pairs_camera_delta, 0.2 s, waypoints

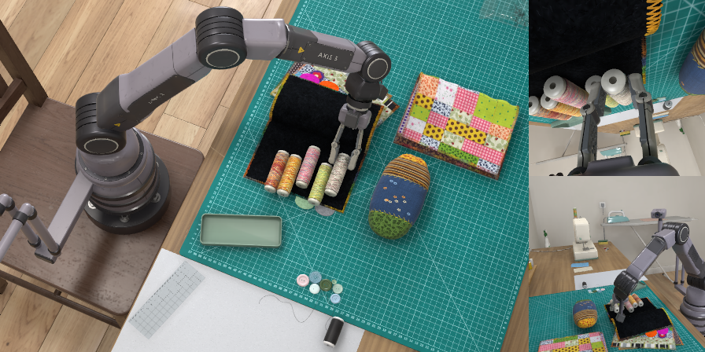R 149 -34 1661, -19 85 49, 93 32 -19, 24. Camera 1550, 0 -40 -92

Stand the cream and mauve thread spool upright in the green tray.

position x=-5 y=-6 z=-25 rotation rx=+4.0 ry=+9.2 rz=-0.5 grip=-9
